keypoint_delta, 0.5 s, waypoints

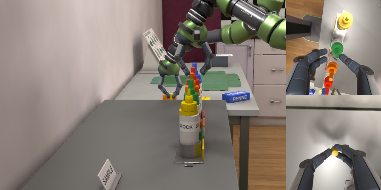R 105 433 1782, 5 100 0, 100 -5 -5, 5, tips 0 -11 145, 12 10 146, -12 11 146. L 152 240 1300, 7 100 0, -100 7 2, 30, tips 0 24 145, 12 -23 146, -12 -23 147. Base. Camera 483, -1 23 97, 100 3 0

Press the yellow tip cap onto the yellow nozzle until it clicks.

R458426288506500496494500514t500511496i500490496m500491496 L576575403499501486504500515t500499500i500499500m500500500 B500500500
